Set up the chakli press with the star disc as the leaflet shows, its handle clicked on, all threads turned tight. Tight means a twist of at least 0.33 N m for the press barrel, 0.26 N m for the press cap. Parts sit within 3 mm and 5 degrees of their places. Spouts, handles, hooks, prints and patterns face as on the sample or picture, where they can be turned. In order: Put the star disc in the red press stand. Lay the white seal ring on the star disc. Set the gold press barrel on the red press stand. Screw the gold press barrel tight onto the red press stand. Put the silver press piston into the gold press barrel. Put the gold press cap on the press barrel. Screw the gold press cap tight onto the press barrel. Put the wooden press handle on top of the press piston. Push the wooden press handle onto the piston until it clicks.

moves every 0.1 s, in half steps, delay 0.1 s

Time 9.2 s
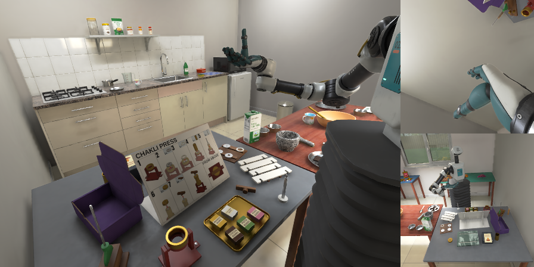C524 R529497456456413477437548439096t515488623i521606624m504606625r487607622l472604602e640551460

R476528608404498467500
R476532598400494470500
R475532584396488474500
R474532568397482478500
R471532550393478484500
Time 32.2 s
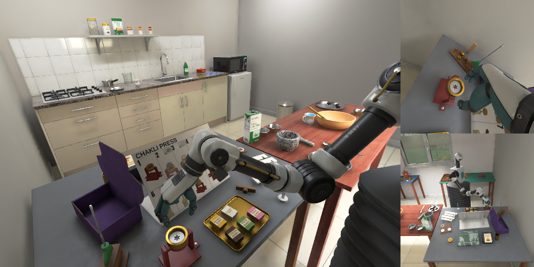C524 R480608358500600500408500461056t515511624i523582625m506582625r490540566l478539559e572590367

R569508586500562498500
R571508590500564498500
R569508590500566498500
R571508590500566498500
R569508592500566498500
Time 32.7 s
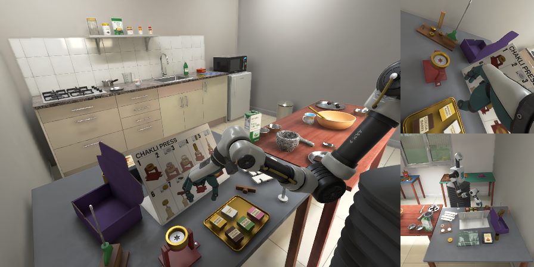C524 R496611379500600499401501513056t515511624i523582625m506582625r490540566l478539559e588600377

R567510592500564498500
R566512594502566498500
R562514597504564498500
R558514599506564498500
R554516601508564496500
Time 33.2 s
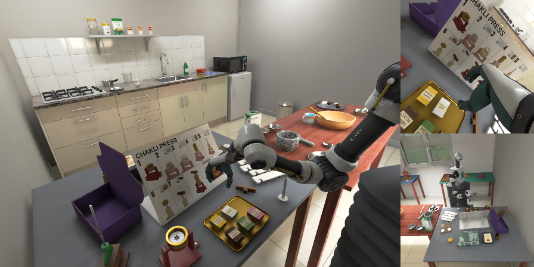C524 R512615403501600499422501563056t515511624i523582625m506582625r490540566l478539559e601603392

R552518603508564496500
R548518603508564496500
R546520606510564495500
R546520606510562493500
R544518606508560496500
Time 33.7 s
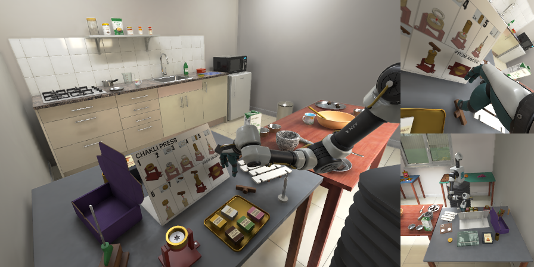C524 R524620429505600504466498594056t515511624i523582625m506582625r490540566l478539559e607598409

R544516610508556498500
R542514610506552498500
R540512610504548500500
R538510610502542502500
R539508612502536504500
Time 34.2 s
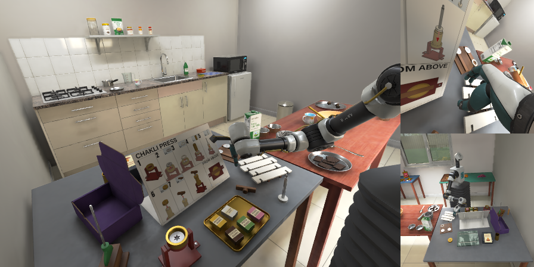C524 R534624453509599505506494600056t515511624i523582625m506582625r490540566l478539559e609586427

R539506612500532504500
R537504612498528506500
R535502614498524508500
R535502614498522508500
R535502612498522508500
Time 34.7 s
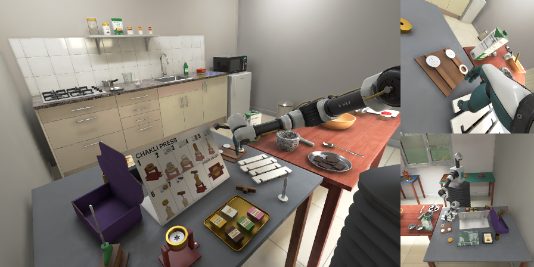C524 R543627484505600502535496594056t515511624i523582625m506582625r490540566l478539559e612568444

R532502606498522508500
R529500592498520506500
R522500569500514504500
R516500541500508502500
R509498516500504502500
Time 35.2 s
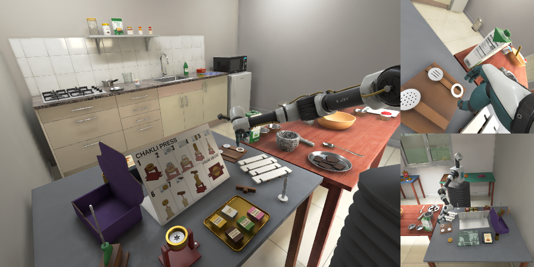C524 R550628507500600500549500587056t515511624i523582625m506582625r490540566l478539559e609562446

R504496504
hold
hold
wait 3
R502494494
hold
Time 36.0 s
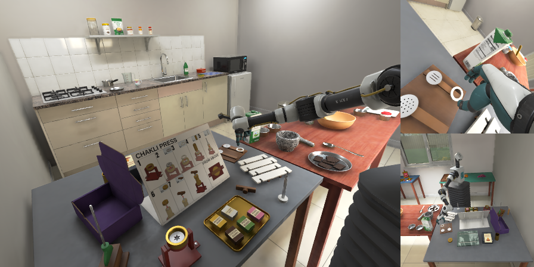C524 R550628509499600500550500586056t515511624i523582625m506582625r490540566l478539559e608563446

R502494496
hold
hold
R502504498
R504516496
R504532496
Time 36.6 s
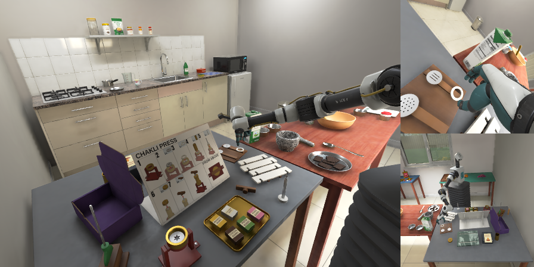C524 R550629509499600500550500586056t515511624i523582625m506582625r490540566l478539559e608563446

R504542496502500498500
R502546494
R502544494
R502532496
R502520496
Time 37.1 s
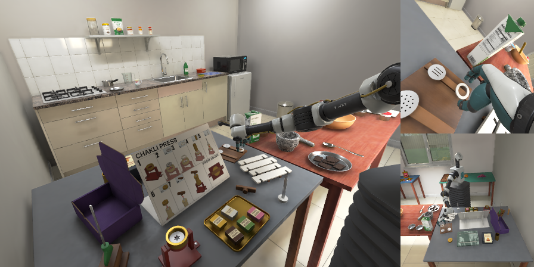C524 R550639508500600500551500586056t515511624i523582625m506582625r490540566l478539559e602572439

hold
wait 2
Rt501500500
hold
hold
R504494496
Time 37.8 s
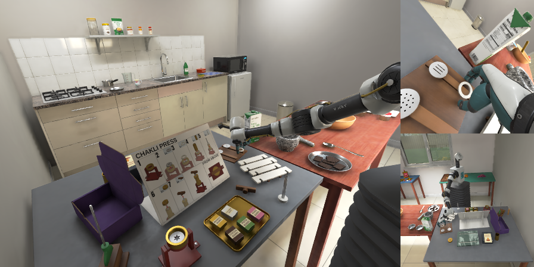C524 R550642508500600500550500586056t515511624i523582625m506582625r490540566l478539559e600574437

R504492496
R502492498
hold
hold
hold
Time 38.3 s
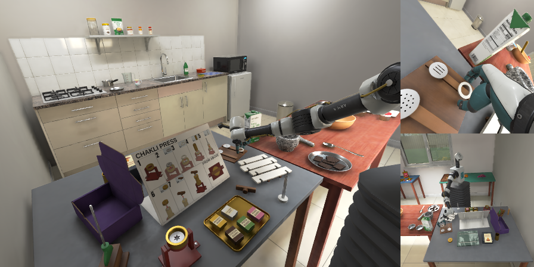C524 R550641508500600500550500586056t515511624i523582625m506582625r490540566l478539559e601573437

Rt500506500i500494500m500494500
Rt500512500i500488500m500488500
Rt500512500i500488500m500488500
Rt500511500i500488500m500488500
Rt500508500i500495500m500495500
Rt500502500i500495500m500495500
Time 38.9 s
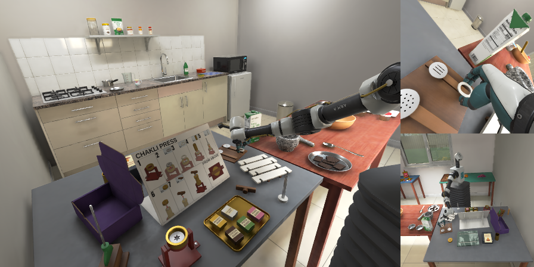C524 R550641508500600500551499586032t515523624i523570626m506570625r490540566l478539559e601573437

Rt500503500
Rt500500499r500500499
Rt500501500l500500499
Rt500501500i500498500m500499500
Rr500501499
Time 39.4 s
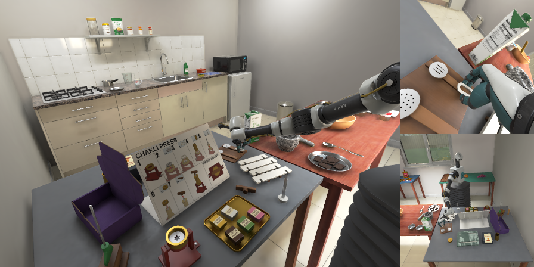C524 R550641508500600500551499586025t515525624i523565626m506565626r490540566l478539559e601573437

hold
Rt500502499m500498499
Ri500499499
R504490498t500502500
R504478498
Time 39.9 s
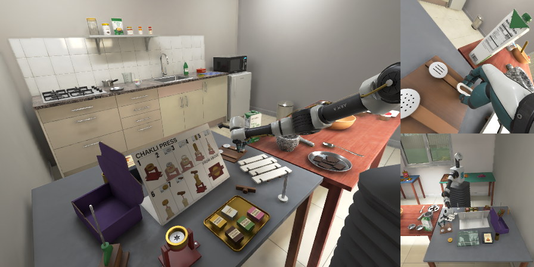C524 R550641508500600500551499586023t515526624i523564626m506564625r490541565l478539559e601573437

R502458496i500499500
R500434492
R488428469500494500500
R474440433502488500500
R462458404502482500500
